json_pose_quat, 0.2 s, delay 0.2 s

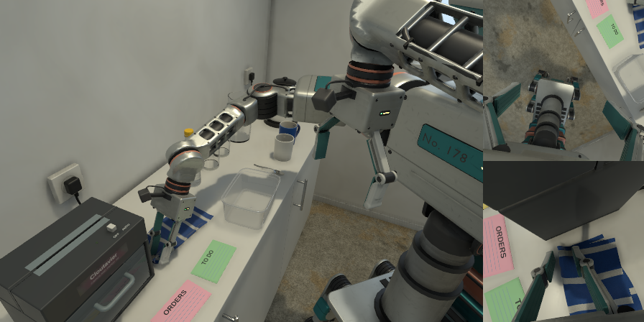R 754 -240 27, 37 24 -90, 55 -83 0, 34. L 419 -14 349, 0 0 -100, 0 -100 0, 144. Camera 745 336 656, -30 -80 -53, -94 33 3
{"right": {"position": [0.754, -0.240, 0.027], "rotation": [0.064, -0.932, -0.281, -0.219], "gripper": 0.034}, "left": {"position": [0.419, -0.014, 0.349], "rotation": [0.001, 1.000, 0.001, 0.000], "gripper": 0.144}}

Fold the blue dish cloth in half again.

{"right": {"rotation": [0.064, -0.932, -0.281, -0.220], "gripper": 0.022}}
